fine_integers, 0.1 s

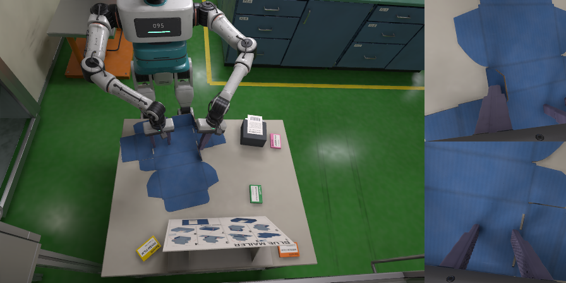R 548 -50 815, 1 0 -100, 8 -100 0, 60. L 619 134 863, 17 -28 -95, 5 -96 29, 0. Base. Camera 1166 -16 1885, -48 17 -86, 19 98 9
54805,-4998,81479,-31379,-1228,-192,6025,61935,13364,86262,28408,1081,2299,0,0,0,0

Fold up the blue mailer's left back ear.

54377,-5145,79889,-31372,-1299,17,6041,62641,10478,84635,27796,1072,2613,41,-5,5,0
